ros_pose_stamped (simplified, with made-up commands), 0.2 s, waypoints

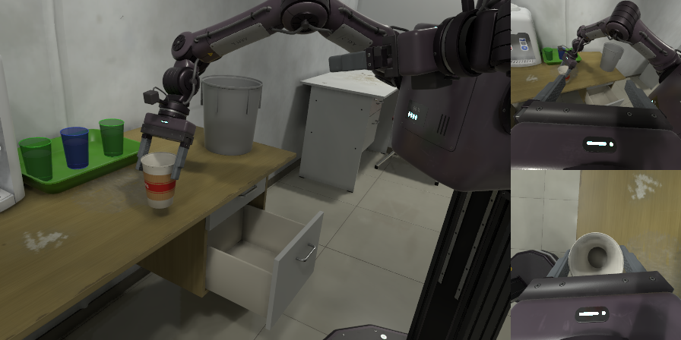R 630 -225 865, 28 38 -88, 81 -59 0, 82. L 348 103 1172, 25 -94 -25, -95 -28 13, 110. Camera 651 603 1231, -27 -88 -40, -96 25 8
right_pose: {position: {x: 0.6302, y: -0.2249, z: 0.8648}, orientation: {x: -0.866, y: -0.438, z: -0.216, w: 0.109}}
right_gripper: {position: 0.0823}
left_pose: {position: {x: 0.3476, y: 0.1031, z: 1.1725}, orientation: {x: 0.656, y: -0.440, z: 0.459, w: 0.406}}
left_gripper: {position: 0.1100}

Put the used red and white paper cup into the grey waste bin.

right_pose: {position: {x: 0.6179, y: -0.2506, z: 0.9048}, orientation: {x: -0.890, y: -0.386, z: -0.223, w: 0.096}}
right_gripper: {position: 0.0810}
left_pose: {position: {x: 0.3469, y: 0.1033, z: 1.1726}, orientation: {x: 0.656, y: -0.440, z: 0.460, w: 0.406}}
